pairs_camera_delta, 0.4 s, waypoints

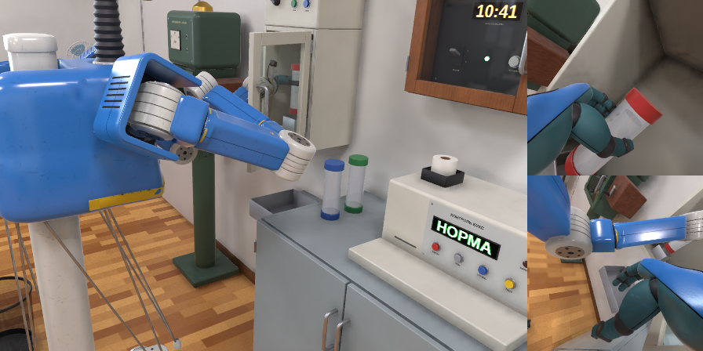R -156 -82 1346, -3 94 34, 28 -32 91, 75, tips 15 2 124, 21 91 125, 4 92 126. L 126 -346 1652, 94 0 34, 32 34 -88, 46, tips 15 -16 124, 21 -77 125, 4 -77 125. Base. Camera 1399, 3 -94 -35

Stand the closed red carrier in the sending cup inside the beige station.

R: position x=+0 y=+1 z=+0 rotation rx=+0.3 ry=-0.1 rz=-0.2 grip=-1 thumb thumb_x=+0 thumb_y=+0 thumb_z=+0 index index_x=+0 index_y=+0 index_z=+0 middle middle_x=+0 middle_y=+0 middle_z=+0 | L: position x=+1 y=+18 z=+6 rotation rx=-0.1 ry=+0.0 rz=+0.1 grip=-15 thumb thumb_x=+3 thumb_y=-31 thumb_z=-8 index index_x=+0 index_y=+20 index_z=-4 middle middle_x=+0 middle_y=+12 middle_z=-3 | base forward=+0 left=+0 turn_left=+0.0
